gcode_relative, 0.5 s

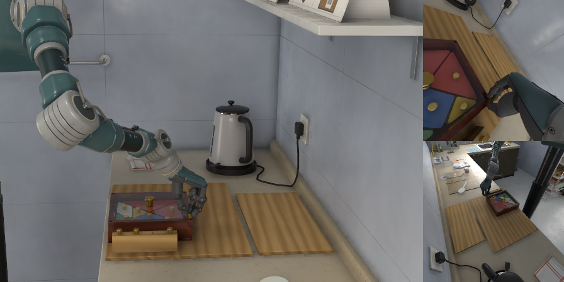R 400 -244 89, 3 -5 -100, 97 24 2, 5, tips 14 35 124, 24 55 125, 6 57 126, -10 43 56, -22 42 51. Base. Camera -150 -1790 744, 35 90 -27, 93 -36 2

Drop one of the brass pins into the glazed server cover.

G91 G1 X0.0 Y-0.1 Z-4.2 A0.0 B0.0 C0.0 S0.0
